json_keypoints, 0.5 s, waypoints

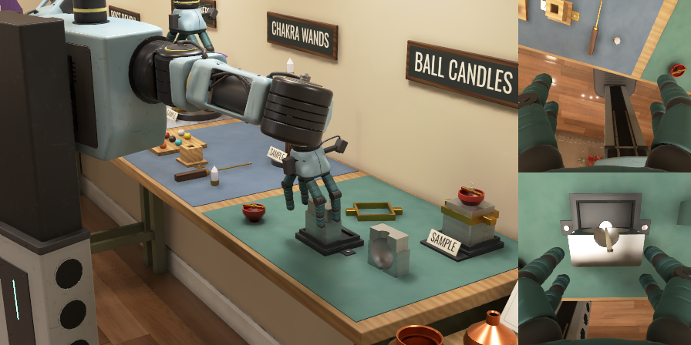R 308 -332 79, 12 -4 -99, -27 -96 1, 88, tips 18 -52 131, 19 52 131, -19 52 131, -19 -52 131. L 385 109 295, 0 0 -100, 0 -100 0, 112, tips 19 66 131, 19 -66 131, -19 -66 131, -19 66 131. Camera -776 -1222 643, 68 65 -33, 69 -73 -1
{"right": {"points": [293.7, -327.7, 197.7, 321.9, -280.4, 78.3, 293.2, -384.1, 78.9], "thumb": [18.3, -52.1, 130.9], "index": [18.6, 51.8, 131.3], "middle": [-18.6, 51.7, 130.9], "ring": [-18.6, -52.3, 131.1]}, "left": {"points": [385.2, 108.6, 415.1, 384.9, 43.0, 295.0, 384.9, 174.7, 295.3], "thumb": [18.6, 66.1, 131.0], "index": [18.6, -66.1, 131.1], "middle": [-18.6, -66.1, 131.0], "ring": [-18.6, 66.1, 131.0]}}

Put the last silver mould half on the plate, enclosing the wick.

{"right": {"points": [349.6, -357.6, 237.7, 377.8, -310.3, 118.3, 348.9, -413.7, 118.8], "thumb": [18.3, -52.6, 131.0], "index": [18.6, 52.8, 131.2], "middle": [-18.6, 52.0, 130.8], "ring": [-18.6, -52.0, 130.8]}, "left": {"points": [385.5, 108.8, 415.0, 385.3, 43.1, 294.9, 385.3, 174.8, 295.1]}}
